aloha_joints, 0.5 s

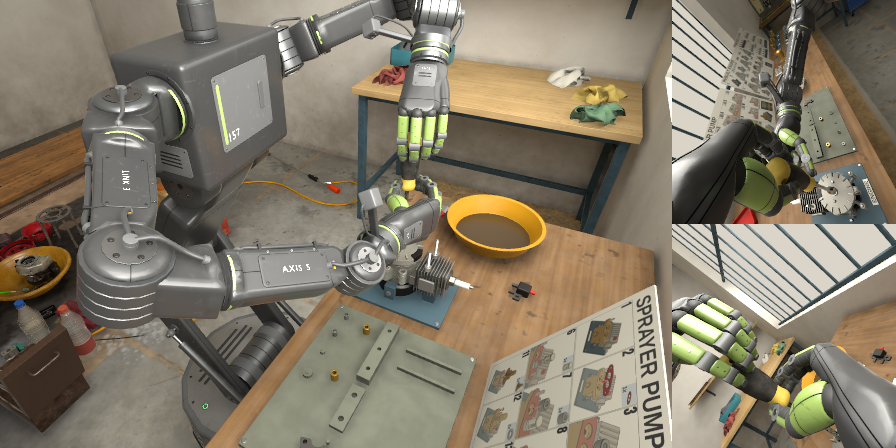R joints 80 47 -103 100 23 32 143, 442 -4 1077, -48 88 0, 88 48 -1, 19, tips 16 31 124, 25 64 125, 7 64 125, -10 40 58, -21 41 53. L joints 114 32 -96 101 118 -56 -11, 435 2 1141, 0 0 -100, -22 98 0, 22, tips 16 -28 124, 21 -65 125, 4 -65 125, -13 -59 122, -28 -61 109. Torso joints 447. Base. Camera 627 -635 1476, -37 71 -60, 89 45 -2
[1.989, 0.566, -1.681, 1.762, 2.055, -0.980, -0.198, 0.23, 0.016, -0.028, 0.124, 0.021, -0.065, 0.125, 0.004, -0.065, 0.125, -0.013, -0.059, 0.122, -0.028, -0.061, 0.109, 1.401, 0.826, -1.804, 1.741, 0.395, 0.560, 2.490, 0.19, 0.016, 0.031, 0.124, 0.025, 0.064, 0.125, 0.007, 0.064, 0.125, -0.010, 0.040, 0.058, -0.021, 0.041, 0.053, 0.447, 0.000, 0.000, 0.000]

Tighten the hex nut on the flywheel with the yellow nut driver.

[1.892, 0.525, -1.583, 1.643, 2.170, -1.127, -0.529, 0.07, 0.019, -0.067, 0.105, 0.020, -0.040, 0.116, 0.005, -0.052, 0.120, -0.013, -0.059, 0.122, -0.028, -0.061, 0.109, 1.107, 0.923, -1.481, 1.969, 0.570, 0.183, 2.203, 0.04, 0.020, 0.069, 0.104, 0.021, 0.044, 0.117, 0.005, 0.045, 0.116, -0.010, 0.042, 0.056, -0.021, 0.041, 0.051, 0.447, 0.000, 0.000, 0.001]
